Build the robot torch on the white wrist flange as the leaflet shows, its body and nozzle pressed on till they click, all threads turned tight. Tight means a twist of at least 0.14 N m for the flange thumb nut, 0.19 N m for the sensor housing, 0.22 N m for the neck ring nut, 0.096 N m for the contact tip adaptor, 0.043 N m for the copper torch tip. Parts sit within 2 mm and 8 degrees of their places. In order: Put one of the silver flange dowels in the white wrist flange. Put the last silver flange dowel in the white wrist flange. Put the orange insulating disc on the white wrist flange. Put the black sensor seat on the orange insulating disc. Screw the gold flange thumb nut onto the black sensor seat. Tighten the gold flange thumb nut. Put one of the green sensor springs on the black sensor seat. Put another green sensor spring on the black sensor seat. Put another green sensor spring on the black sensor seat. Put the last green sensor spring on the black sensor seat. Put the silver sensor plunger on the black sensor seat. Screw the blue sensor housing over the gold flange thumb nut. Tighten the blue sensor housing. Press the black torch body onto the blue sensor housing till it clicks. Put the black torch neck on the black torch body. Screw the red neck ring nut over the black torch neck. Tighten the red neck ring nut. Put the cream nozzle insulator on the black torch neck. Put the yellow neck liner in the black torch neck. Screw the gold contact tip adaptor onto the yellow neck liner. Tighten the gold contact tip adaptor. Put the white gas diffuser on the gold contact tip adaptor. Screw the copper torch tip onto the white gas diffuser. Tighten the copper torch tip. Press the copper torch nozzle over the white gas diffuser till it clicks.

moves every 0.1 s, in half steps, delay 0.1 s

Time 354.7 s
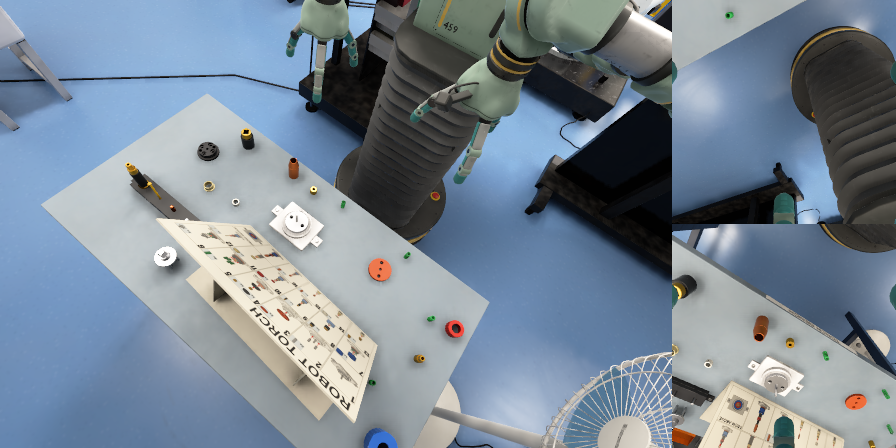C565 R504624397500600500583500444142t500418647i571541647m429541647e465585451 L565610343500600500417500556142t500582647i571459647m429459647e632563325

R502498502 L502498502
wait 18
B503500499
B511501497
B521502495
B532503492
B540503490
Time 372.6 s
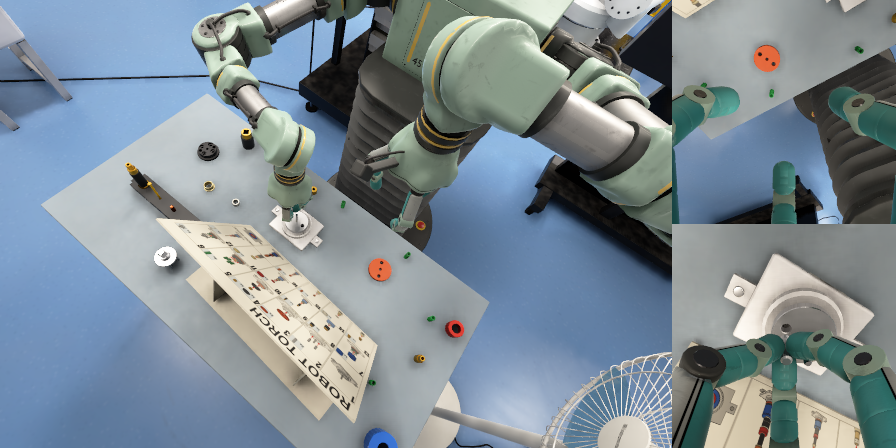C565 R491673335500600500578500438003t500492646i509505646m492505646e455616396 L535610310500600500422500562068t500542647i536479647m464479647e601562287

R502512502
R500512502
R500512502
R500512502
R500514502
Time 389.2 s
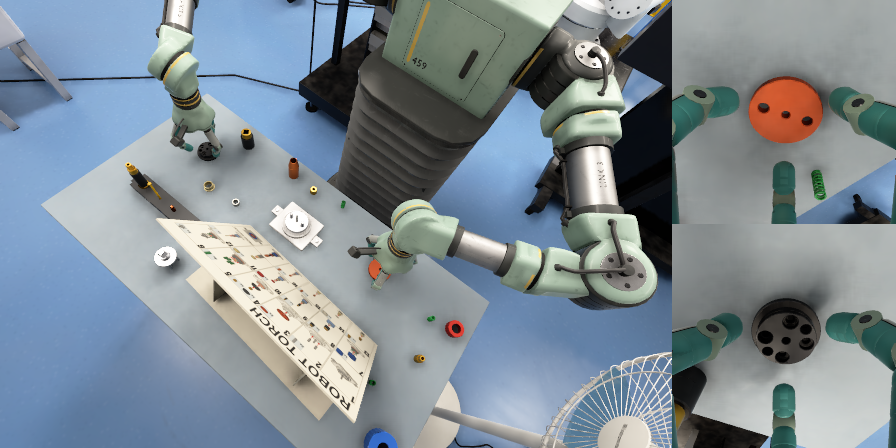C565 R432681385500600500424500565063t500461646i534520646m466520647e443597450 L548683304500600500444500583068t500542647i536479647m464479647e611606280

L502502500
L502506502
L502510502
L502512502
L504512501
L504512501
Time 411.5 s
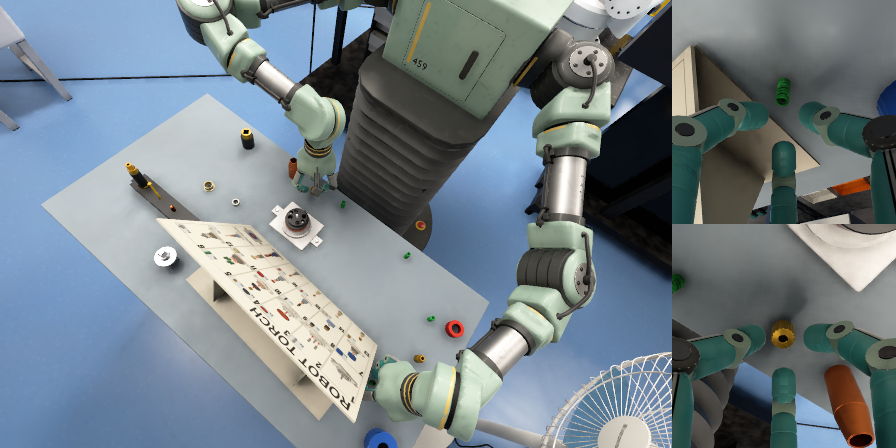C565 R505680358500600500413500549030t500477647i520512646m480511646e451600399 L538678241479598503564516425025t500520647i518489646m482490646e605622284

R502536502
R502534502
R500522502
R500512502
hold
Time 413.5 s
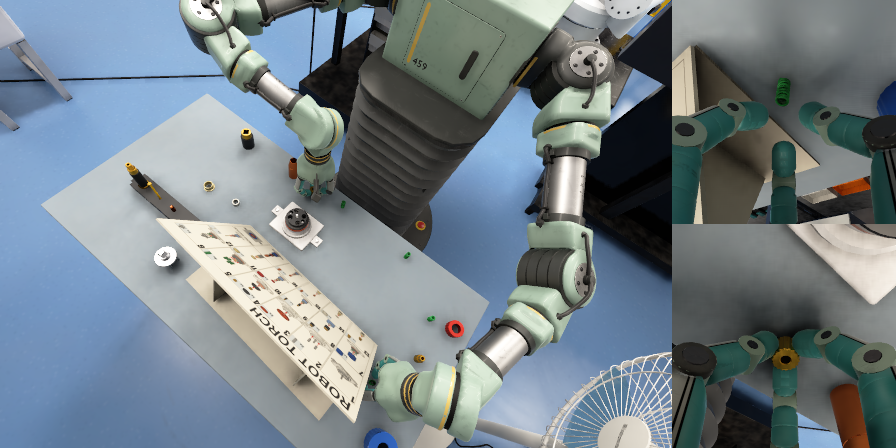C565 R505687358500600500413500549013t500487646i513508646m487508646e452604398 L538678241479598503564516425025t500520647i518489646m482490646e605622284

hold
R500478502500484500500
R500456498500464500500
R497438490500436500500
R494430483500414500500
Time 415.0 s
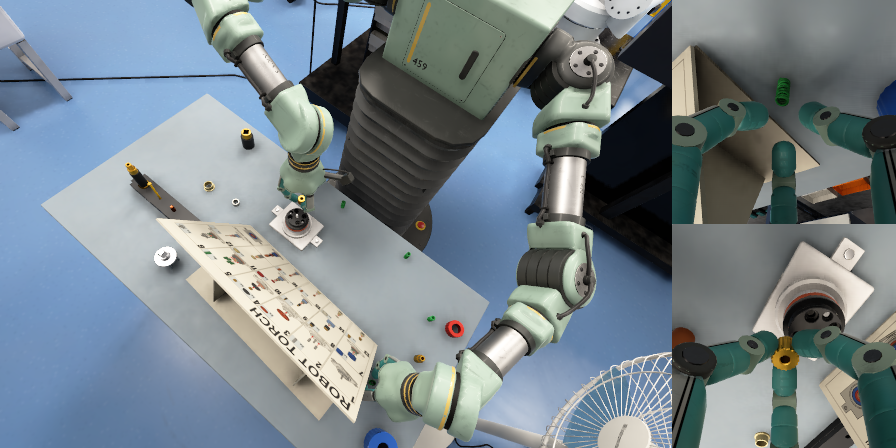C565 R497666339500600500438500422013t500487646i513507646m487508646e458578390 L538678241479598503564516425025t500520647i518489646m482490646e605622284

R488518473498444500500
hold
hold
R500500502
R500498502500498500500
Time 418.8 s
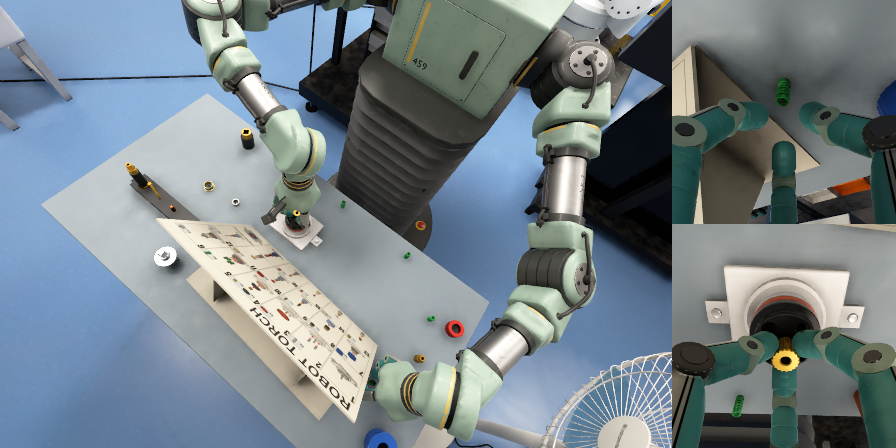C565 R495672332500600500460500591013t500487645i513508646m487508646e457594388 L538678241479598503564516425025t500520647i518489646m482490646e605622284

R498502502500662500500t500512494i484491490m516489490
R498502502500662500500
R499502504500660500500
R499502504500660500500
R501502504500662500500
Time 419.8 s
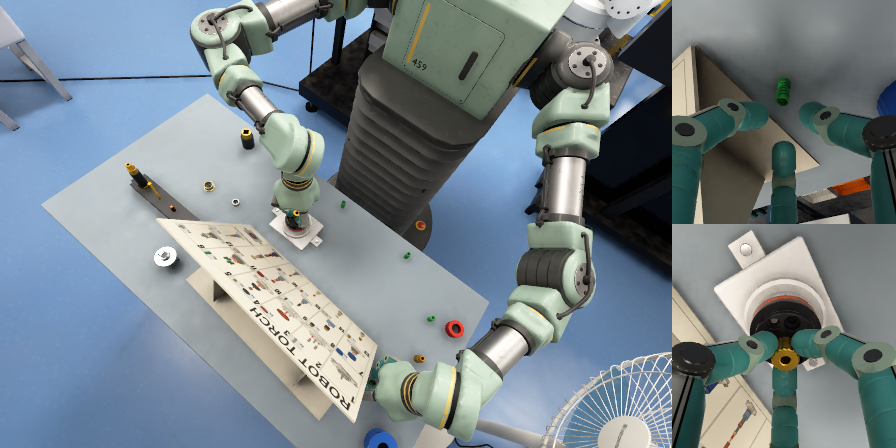C565 R495672332500600500597500477013t500487646i513507645m488508645e457611391 L538678241479598503564516425025t500520647i518489646m482490646e605622284

R501502506500654500500
R501502504500614500500i483492491m514488491
R501502504500568500500
hold
hold
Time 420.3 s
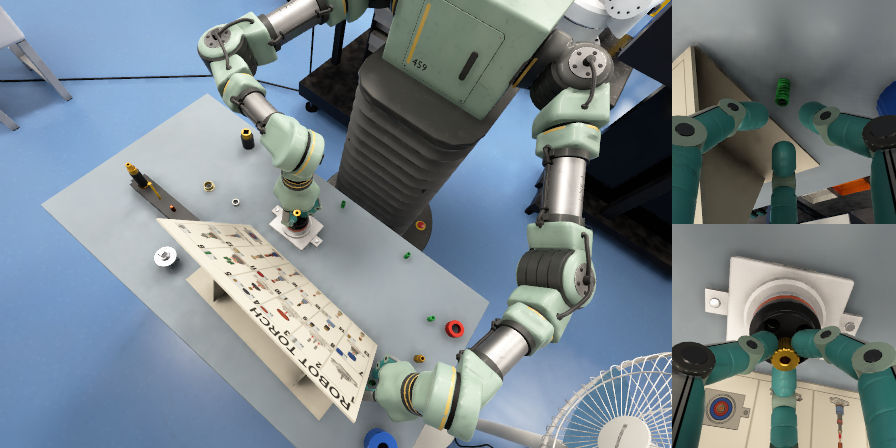C565 R495672333500600500552500415013t500487646i513507645m487507645e458618392 L538678241479598503564516425025t500520647i518489646m482490646e605622284

hold
hold
R500500502500498500500t500509496i487494494m512492494
R502498502500486500500t500503499i496498498m504497498
R502498502500450500500t500499500i501500500m499500500
R502498502500410500500t500498500i502501500m498501500
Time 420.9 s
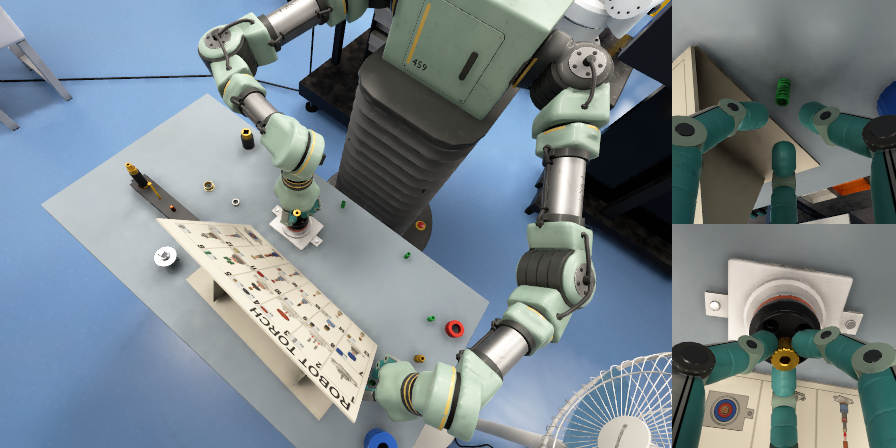C565 R495672333500600500551500414013t500486646i513508646m487508646e458619392 L538678241479598503564516425025t500520647i518489646m482490646e605622284

R500498502500376500500t500497500i503502500m498502500
R500498502500360500500m498502500
R500498502500354500500
R500496502500354500500t500498500
R500498502500354500500t500498500i501500500
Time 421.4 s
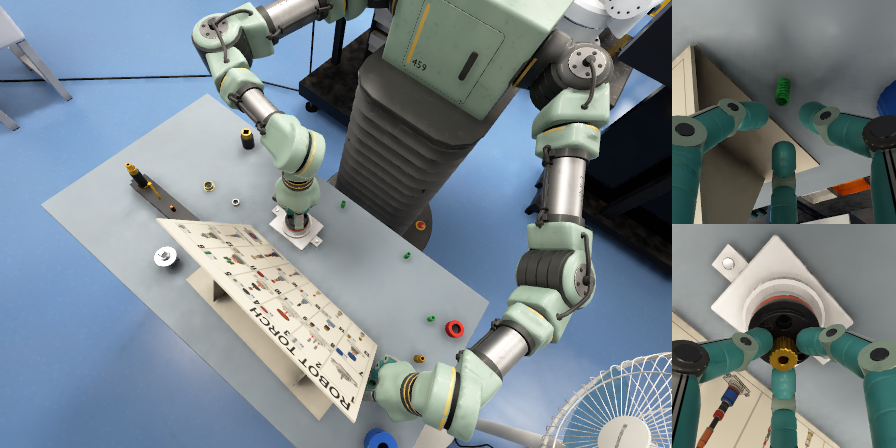C565 R495672332500600500596500470021t500482646i516510646m483509646e457612391 L538678241479598503564516425025t500520647i518489646m482490646e605622284

R500498502500354500500t500498500
R501498504500352500500t500498500i501501500m499501500
R501496504500352500500
R501496504500352500500
R500496502500352500500i501500500
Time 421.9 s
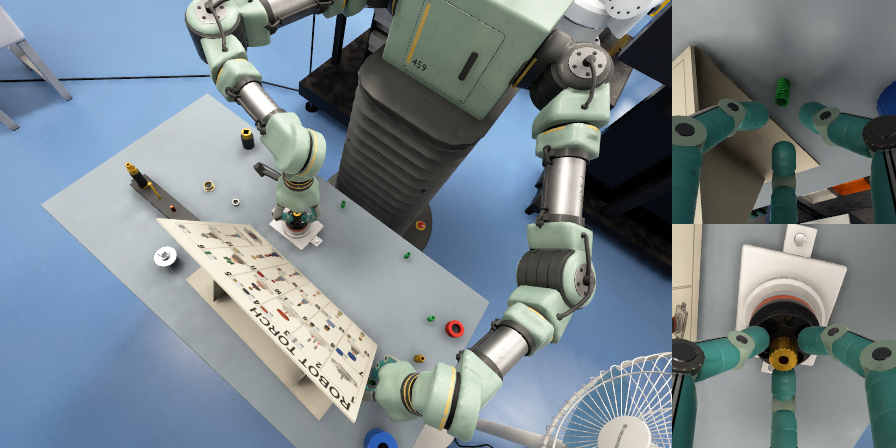C565 R495672332499600500578500562024t500480646i517510646m482510646e456603390 L538678241479598503564516425025t500520647i518489646m482490646e605622284

R500498502500352500500
R500498502500352500500
R500498502500352500500
R500496502500352500500
R501496504500352500500
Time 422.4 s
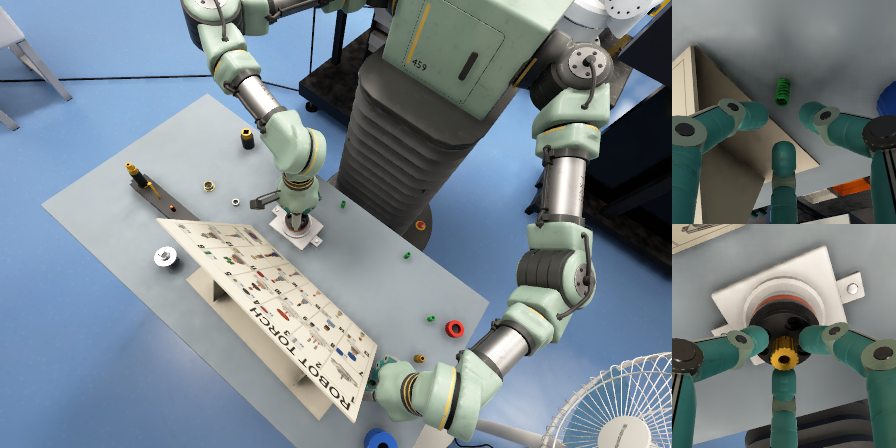C565 R495672332499600500492500600025t500479646i518510646m482510646e457596389 L538678241479598503564516425025t500520647i518489646m482490646e605622284

R501496504500354500500
R499498504500354500500
R500498502500352500500
R500498502502352500500
R500498502500352500500
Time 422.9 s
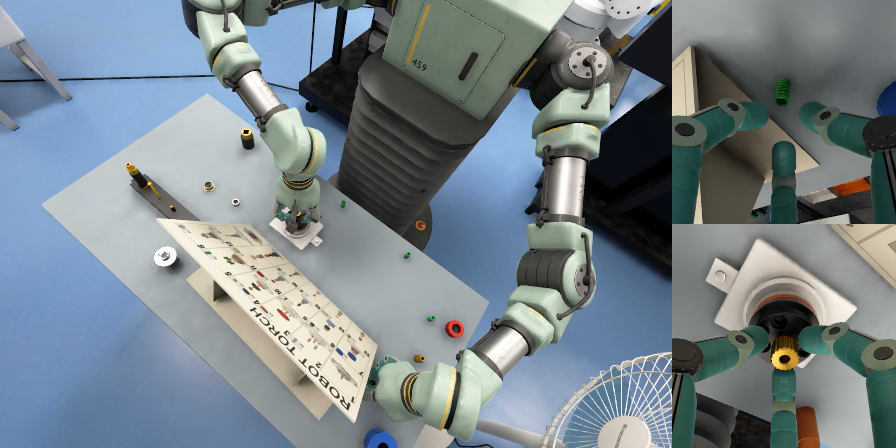C565 R495672333500600500413500549025t500479646i518510646m482510646e458590388 L538678241479598503564516425025t500520647i518489646m482490646e605622284

R500498502500352500500
R500496502500352500500
R500498502500352500500
R500496502500352500500
R498498502500352500500
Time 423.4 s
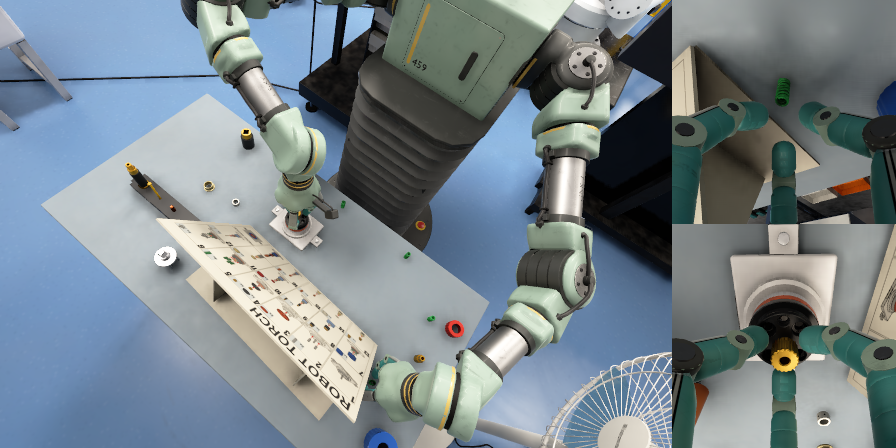C565 R495672332500600500411500455025t500479646i518510646m482510646e459584386 L538678241479598503564516425025t500520647i518489646m482490646e605622284

R501498504500358500500t500504500i498499500m503498500
R501498504500390500500i497498500
R501498504500428500500t500504500
R500498502500464500500t500505500i497498500m504498500
R500496502500484500500i497498500
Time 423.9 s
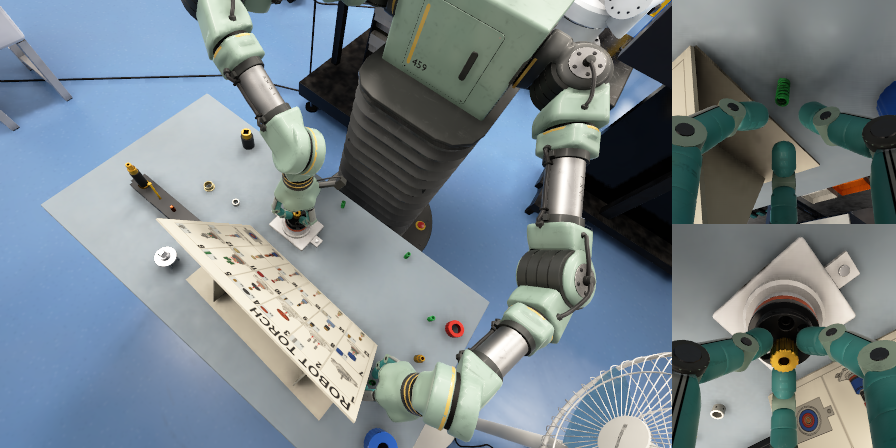C565 R495672333500600500473500404019t500483646i516509646m484509646e461581385 L538678241479598503564516425025t500520647i518489646m482490646e605622284

Rt500502500m501499500
Rt500499500i499500501m499501500
Rt500506497i494497497m507496496
Rt500511495i488494494m514493493
R500498502500508500500t500508497i493496496m510495496
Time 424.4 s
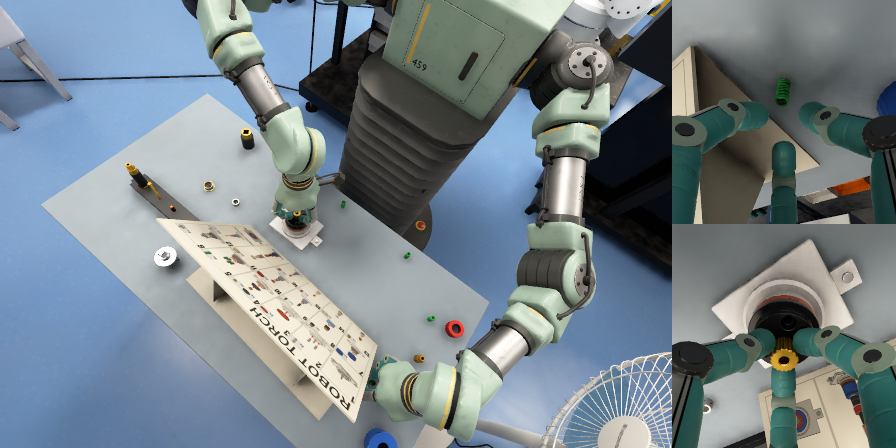C565 R495672332500600500480500402015t500485647i513508646m486508646e461580385 L538678241479598503564516425025t500520647i518489646m482490646e605622284

R500498502500548500500t500508496i492496495m510495495
R500498502500594500500t500509495i490495494m511493494
R500498502500632500500t500510495i489495494m512492493
R500498502500652500500
R500498502500658500500t500511495i487494493m513491493e489534507
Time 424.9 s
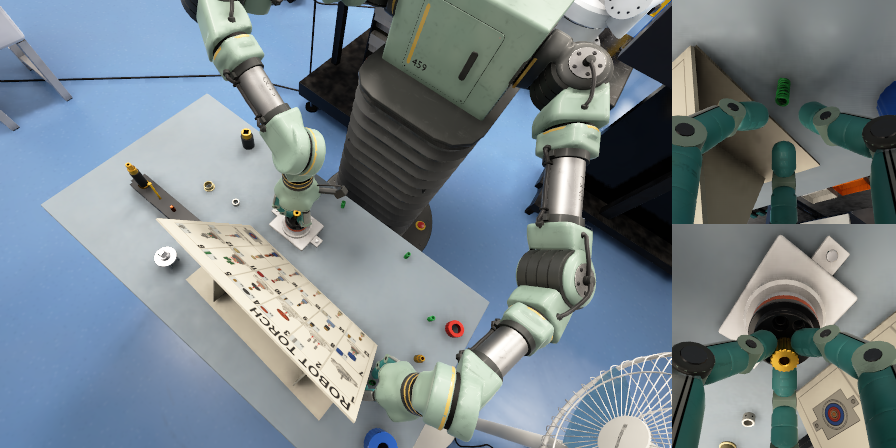C565 R495672332500600500438500421014t500486646i514506646m487508646e460582385 L538678241479598503564516425025t500520647i518489646m482490646e605622284

R500496502500660500500t500512494i485494492m514490492
R500498502500662500500t500514493i483493490m516489490
R498498502498662500500
R498498502498662500500
R498496502500662500500i483494491
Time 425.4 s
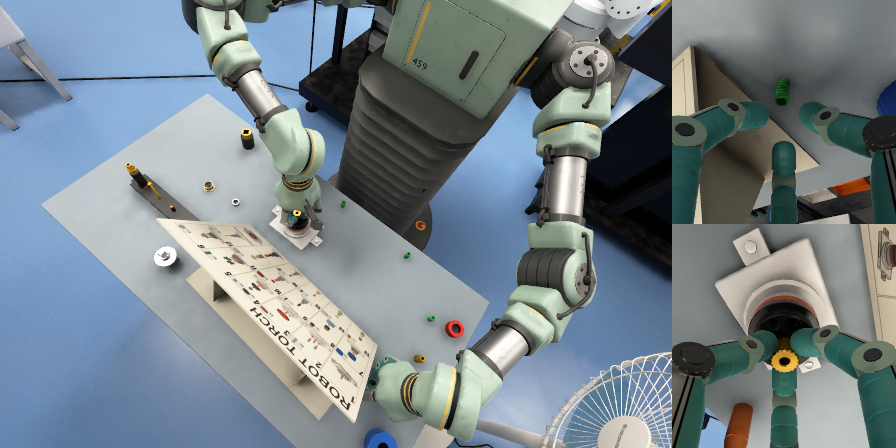C565 R495672332500600500401500515013t500486646i513506645m487508646e458588387 L538678241479598503564516425025t500520647i518489646m482490646e605622284

R501498504500662500500
R501498504500662500500
R501498504500662500500
R501496504500662500500
R501498504500662500500
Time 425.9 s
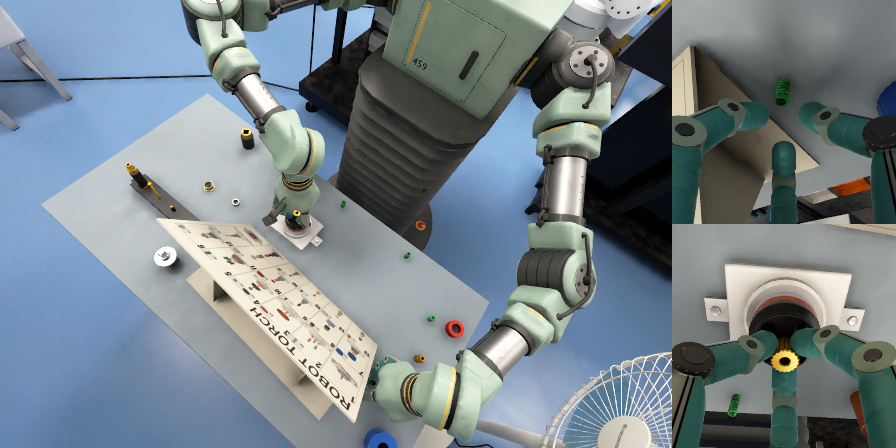C565 R495672332500600500466500594013t500486646i513507645m487508646e457594389 L538678241479598503564516425025t500520647i518489646m482490646e605622284

R501498504500662500500
R501498504500662500500
R501498504500662500500
R501496504500662500500
R502498504500662500500
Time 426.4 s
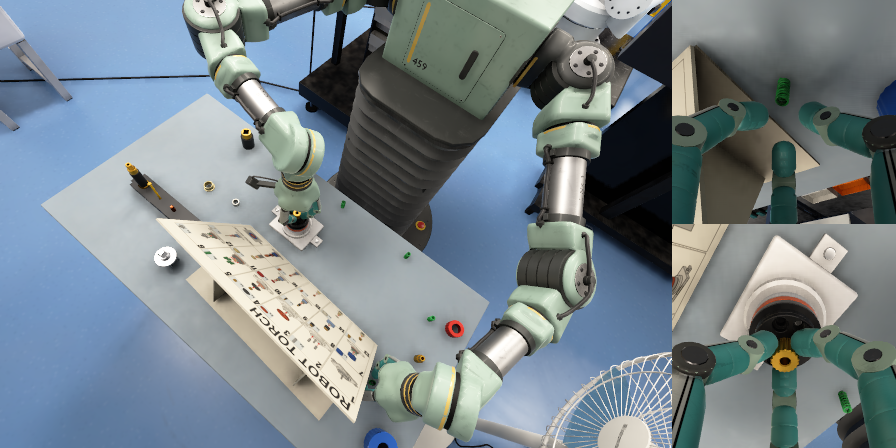C565 R495672332500600500566500575013t500486646i513507645m487508646e456601390 L538678241479598503564516425025t500520647i518489646m482490646e605622284

R502498504500662500500
R502498504500662500500
R502498504500662500500i483494491m515488490
R502498502500662500500
R502498502500662500500
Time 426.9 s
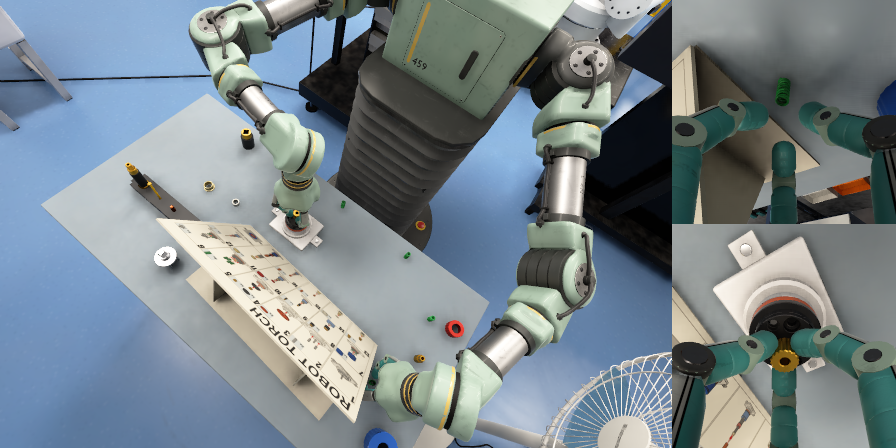C565 R495673333500600500598500478013t500486646i513507645m487507646e457610392 L538678241479598503564516425025t500520647i518489646m482490646e605622284

R502498502500654500500
R502498502500614500500
R500498502500568500500
hold
Rt500511495i485496493m513490492
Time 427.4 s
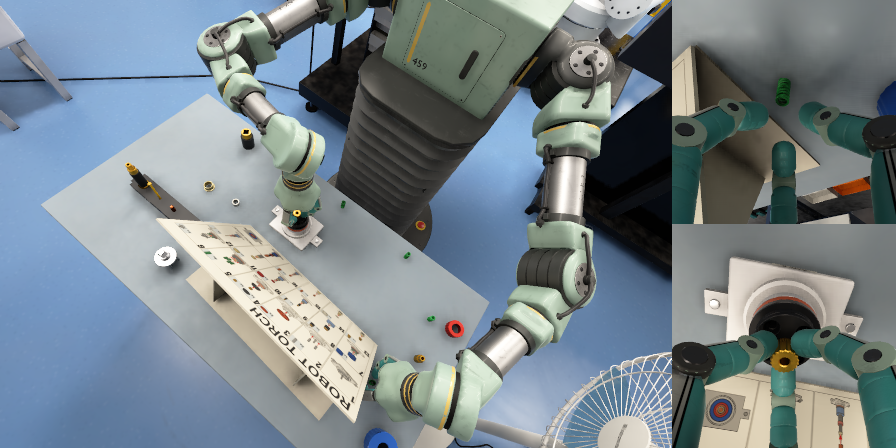C565 R495673333500600500554500416013t500486646i513507645m487507646e458617392 L538678241479598503564516425025t500520647i518489646m482490646e605622284

Rt500509496i488498495m511492494
hold
Rt500507497i491498496m508494496
R500498502500496500500t500502499i497499499m503498499
R500496502500486500500t500499500i501500500m499500500
R500498502500450500500t500498500i502501500m498501500e500496498
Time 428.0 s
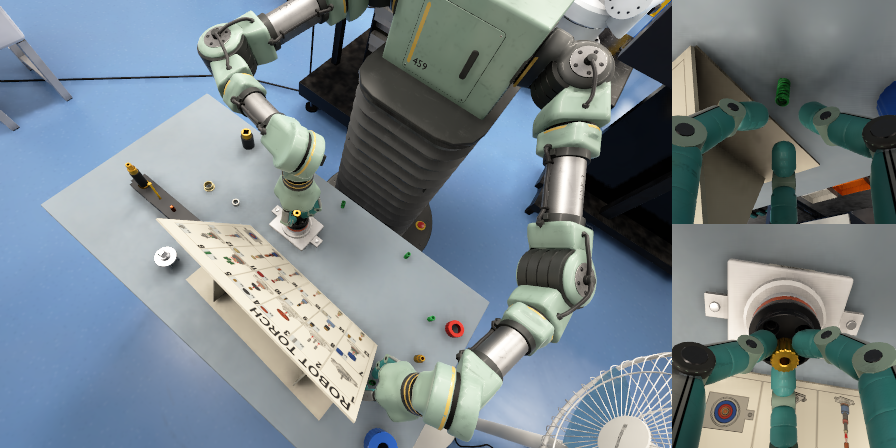C565 R495673333500600500550500413014t500486646i513508646m486507646e458618392 L538678241479598503564516425025t500520647i518489646m482490646e605622284

R500498502500410500500t500497500i503502500m497501500
R500498502500378500500t500497499m497502499
R500496502500360500500
R500496502500354500500t500497500m499501500
R500496502500352500500i501501500
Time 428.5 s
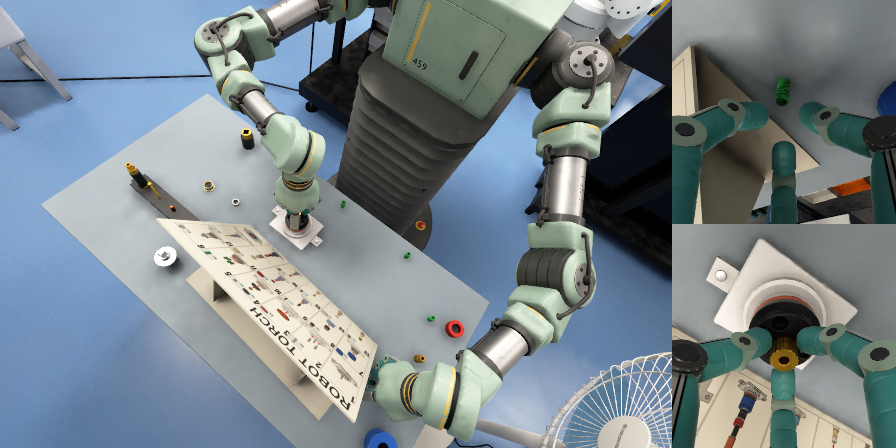C565 R495673332500600500588501452022t500482646i517509646m483509646e457614392 L538678241479598503564516425025t500520647i518489646m482490646e605622284

R500498502500352500500m500501501
R500498502500352500500
R500498502500352500500
R501498504500352500500
R501496504500352500500
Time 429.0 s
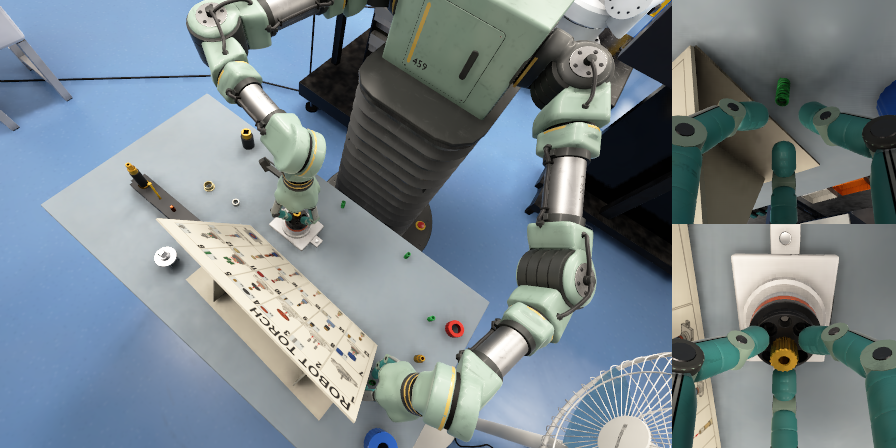C565 R495673332499600500588501547025t500480646i517510646m482511647e456605391 L538678241479598503564516425025t500520647i518489646m482490646e605622284

R500496502500352500500
R500496502500352500500
R500498502500352500500
R500498502500352500500
R501498504500352500500
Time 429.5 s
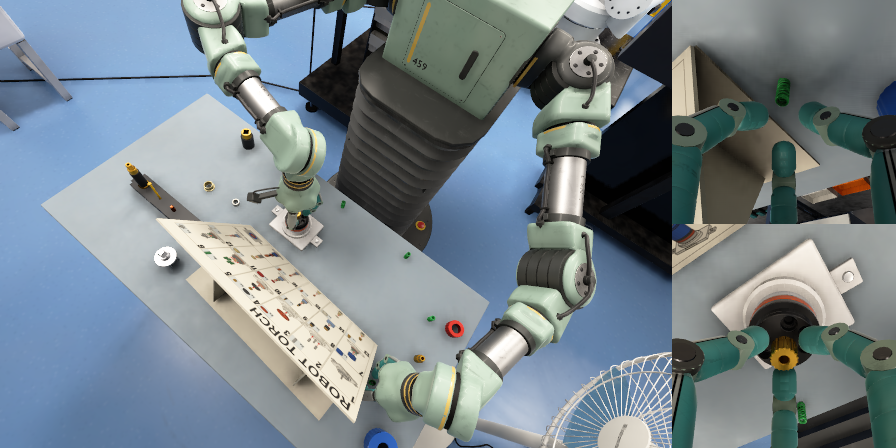C565 R495672332499600500511500599025t500480646i518510646m482511647e456598389 L538678241479598503564516425025t500520647i518489646m482490646e605622284

R501496504500352500500
R500496502500352500500
R500496502502352500500
R500498502500352500500
R498498502500352500500
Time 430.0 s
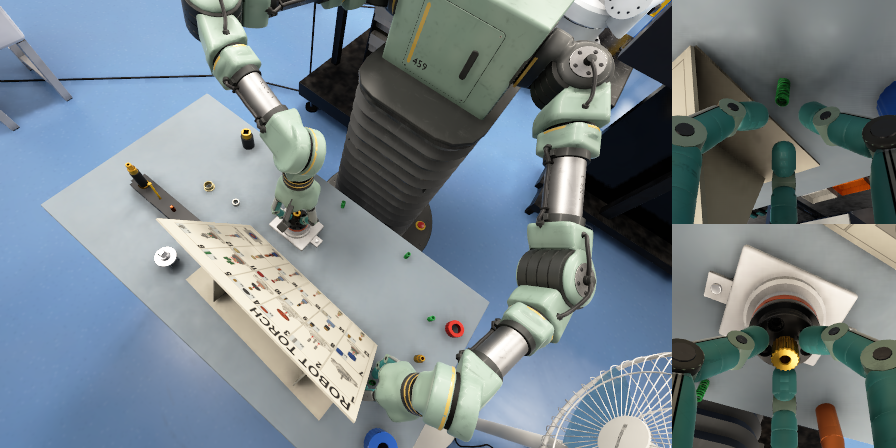C565 R495672332500600500430500571025t500480646i518510646m482511647e457591388 L538678241479598503564516425025t500520647i518489646m482490646e605622284

R498498502500352500500
R501498504500352500500
R500496502500352500500
R501498504500352500500
R500496502500352500500
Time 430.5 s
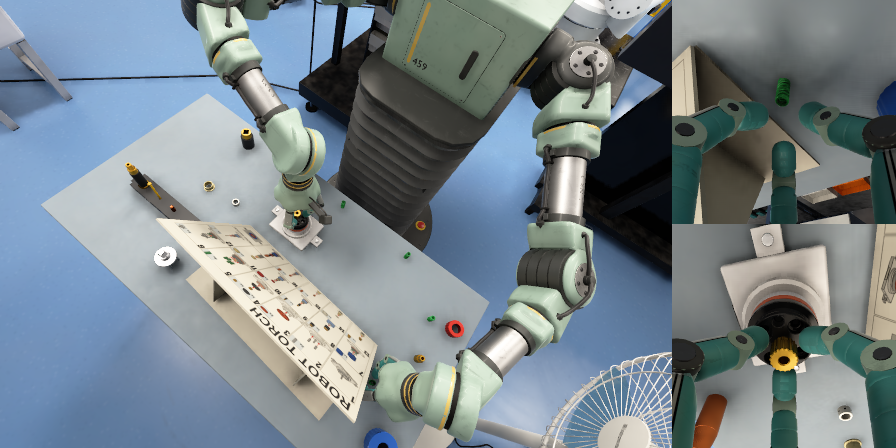C565 R495673332500600500404500472025t500480646i518510646m482511647e459585387 L538678241479598503564516425025t500520647i518489646m482490646e605622284

R500498502500352500500
R500498502500358500500t500504500i497498500m504497500
R500498502500388500500
R501498504500426500500t500505500m505497499
Rt500505500i497498500m505497499
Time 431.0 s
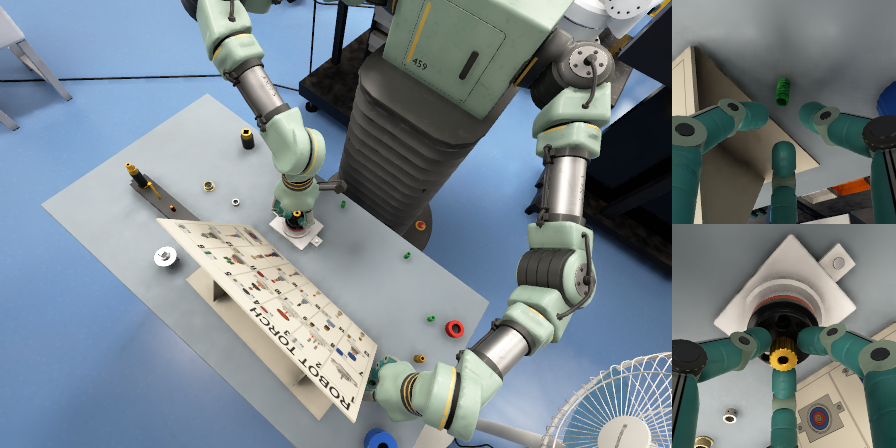C565 R495672332500600500459500409022t500481646i517510646m484510647e460581385 L538678241479598503564516425025t500520647i518489646m482490646e605622284

R500496502500484500500i497498500m502499500
R500496502t500499500i497498500m501500500
Rt500503498i497498498m505497497
Rt500509496i491495495m511494494
Rt500512495i489494493m514492492
R500498502500508500500i489494494m513493493
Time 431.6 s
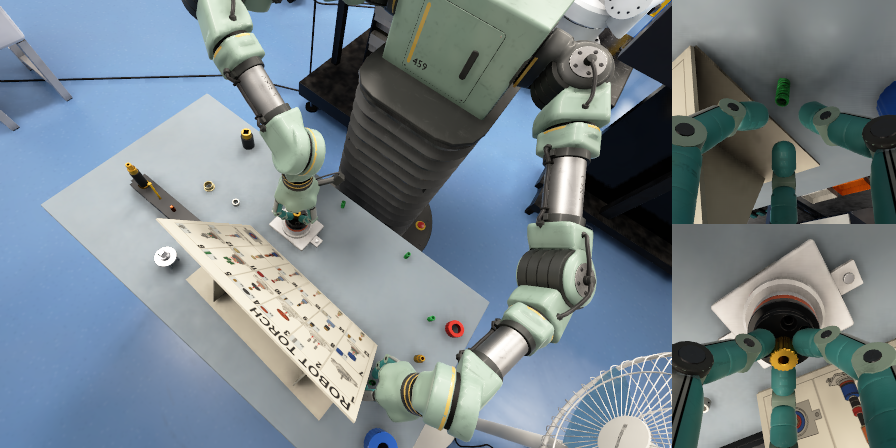C565 R495672332500600500482500402015t500485646i513508646m487507646e461580385 L538678241479598503564516425025t500520647i518489646m482490646e605622284

R500498502500548500500t500510495
R500498502500594500500
R500496502500632500500
R500496502500652500500
R500498502500658500500t500511495i488493493m513491492
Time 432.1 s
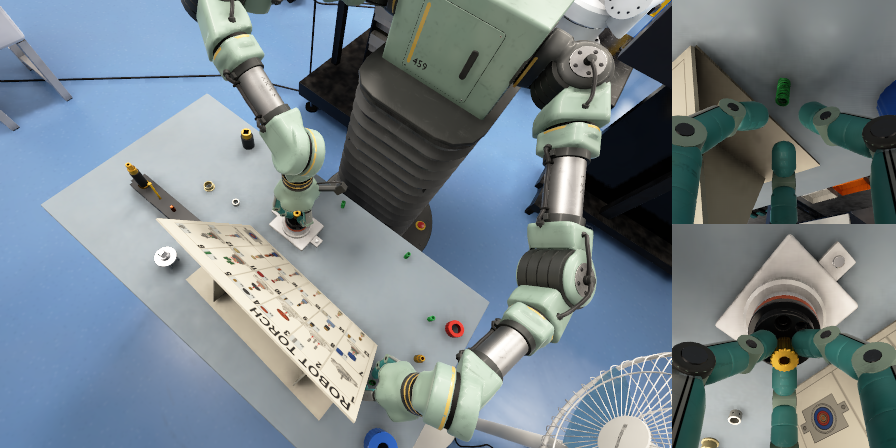C565 R495673333500600500456500410013t500486646i513507646m487508646e460582385 L538678241479598503564516425025t500520647i518489646m482490646e605622284

R500498502498662500500t500512494i486492492m515490491
R500498502498662500500t500514493i484491491m517489490
R500496502500662500500i484492491
R500496502500662500500
R500498502500662500500e491540509
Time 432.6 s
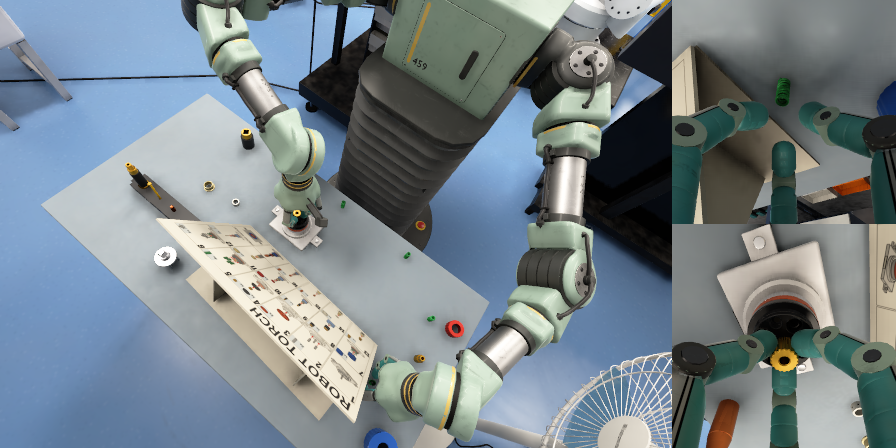C565 R495673332500600500400500503013t500486646i513507646m488507646e458587387 L538678241479598503564516425025t500520647i518489646m482490646e605622284

R500498502500664502500
R501498504500664500500
R501498504500662500500
R501498504500662500500
R501498504500662500500
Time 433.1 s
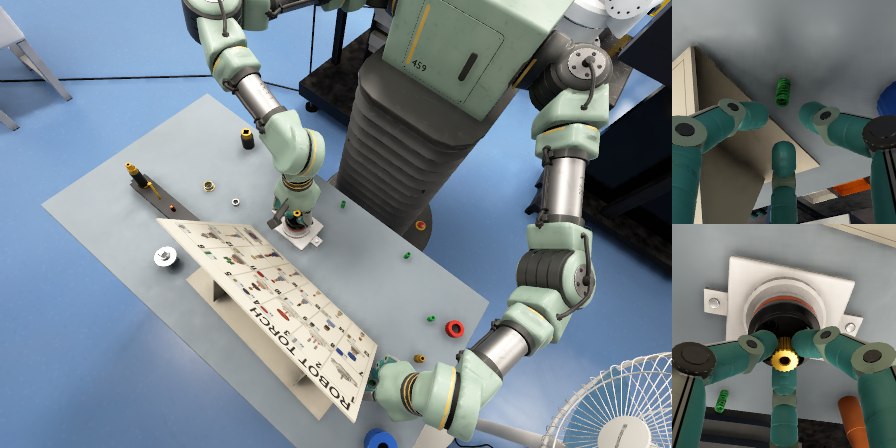C565 R495673332500600500446500584013t500486646i513507646m488507646e457594389 L538678241479598503564516425025t500520647i518489646m482490646e605622284

R501498504500662500500
R501498504500662500500
R501498504500662500500
R501498504500664500500
R501498504500664500500
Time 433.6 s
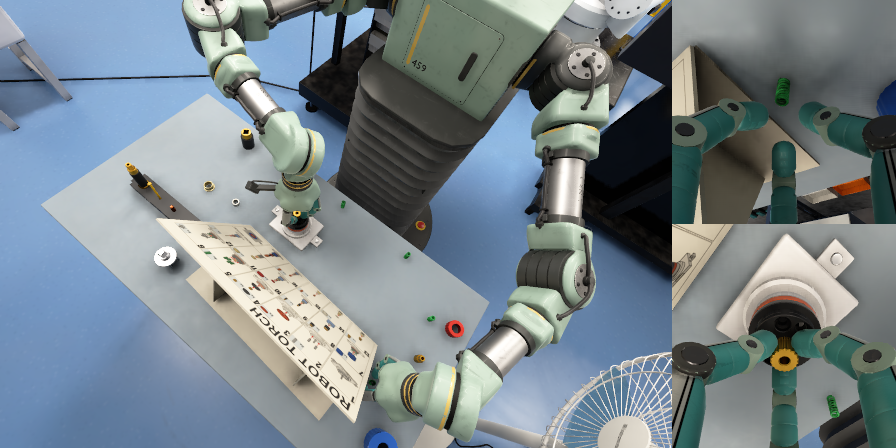C565 R495673332500600500557500582013t500486646i513507646m488507646e456601390 L538678241479598503564516425025t500520647i518489646m482490646e605622284

R501498504500664500500
R501498504500662500500
R501498504500662500500
R501498504500662500500m516488489
R502498502500662500500
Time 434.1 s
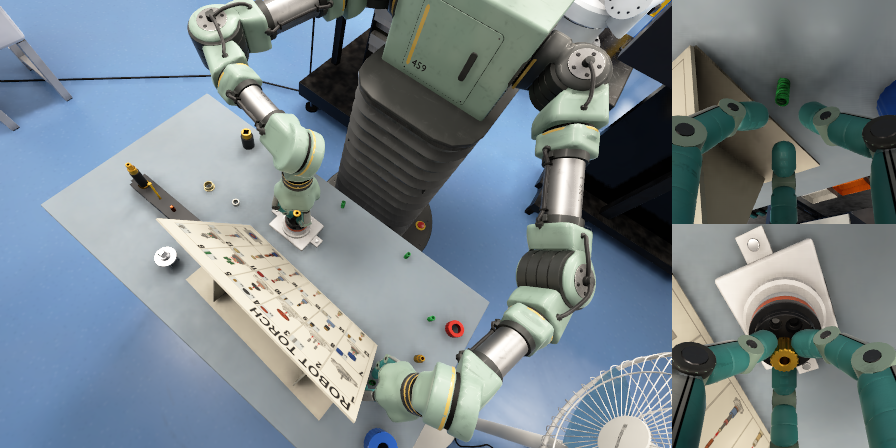C565 R495673332500600500599500489013t500486646i513507646m488507646e456610392 L538678241479598503564516425025t500520647i518489646m482490646e605622284

R502498502500654500500e514554502
R500498502500616500500
hold
hold
Rt500509495i490494494m511492493
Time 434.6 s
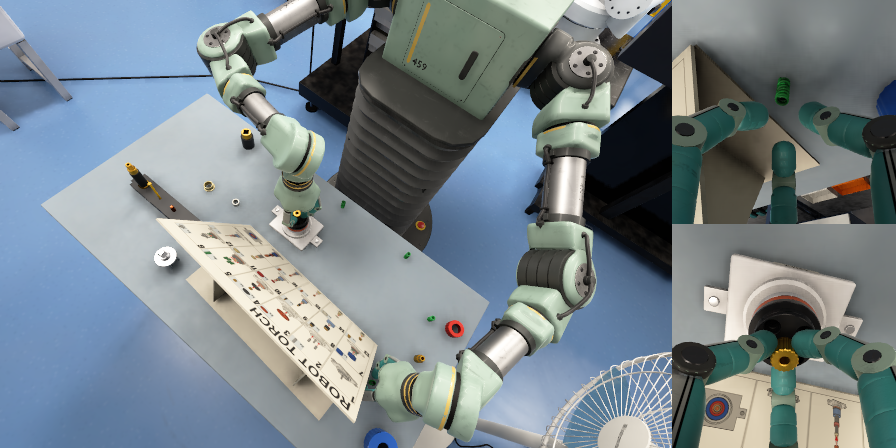C565 R495673332500600500556500417013t500486646i513507646m487507646e458618392 L538678241479598503564516425025t500520647i518489646m482490646e605622284

hold
hold
R500496502500496500500t500507497i492496496m509494495
R500496502500486500500t500503499i497499499m503498499
R500496502500450500500t500499500i501500500m499500500
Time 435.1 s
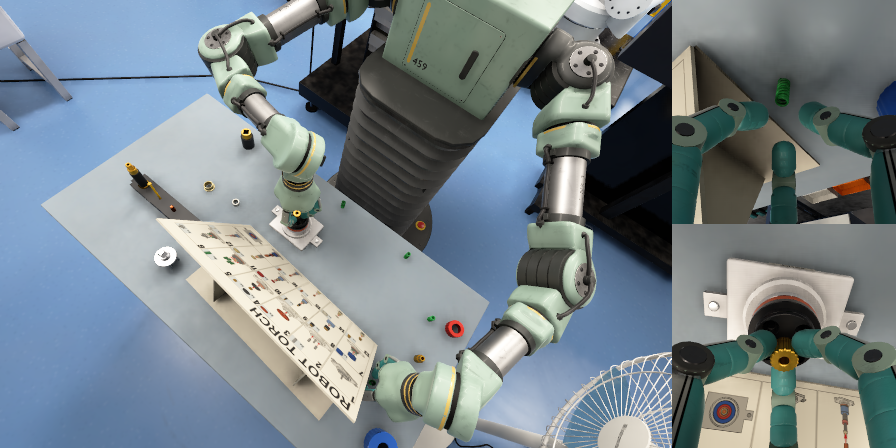C565 R495673332500600500551500414013t500485646i513507646m487507646e458618392 L538678241479598503564516425025t500520647i518489646m482490646e605622284

R500496502500410500500t500498500i502501500m498501500
R500498502500376500500t500497500i503501500m497502500
R501498504500360500500t500497500i503502500m497503500
R501498504500354500500t500497500
R501496504500354500500i501501500
